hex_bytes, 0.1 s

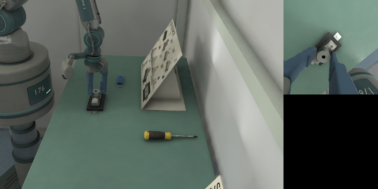R -195 716 1150, -9 99 -4, -88 -10 -46, 42. Camera 1601, 1 53 85, 100 -3 0

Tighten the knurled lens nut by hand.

82A7F77FC80283A5DD877
